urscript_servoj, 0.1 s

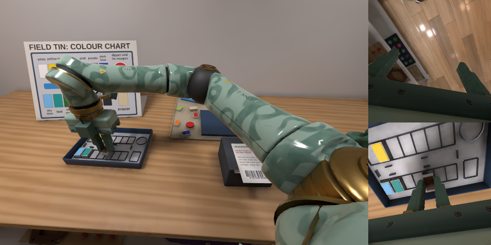R joints 111 26 -85 84 -128 119 69, 602 -124 39, -1 1 -100, -77 -64 0, 18. L joints 149 82 -102 144 163 -128 110, 338 308 105, -2 0 -100, 0 100 0, 110. Torso joints 146. Base. Head -46 37. Camera 221 -62 368, 55 -57 -61, -72 -69 0
servoj([1.9403, 0.4584, -1.4783, 1.4732, -2.2368, 2.0748, 1.1989]) # right
rq_move(214) # right
servoj([2.6040, 1.4316, -1.7829, 2.5055, 2.8435, -2.2364, 1.9170]) # left
rq_move(0) # left
set_torso([0.146])
set_base([0.000, 0.000, 0.0000])
set_head([-0.8075, 0.6544])

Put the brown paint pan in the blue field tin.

servoj([1.9178, 0.4609, -1.4780, 1.4732, -2.2429, 2.0547, 1.2083]) # right
rq_move(255) # right
set_base([0.000, 0.000, 0.0002])
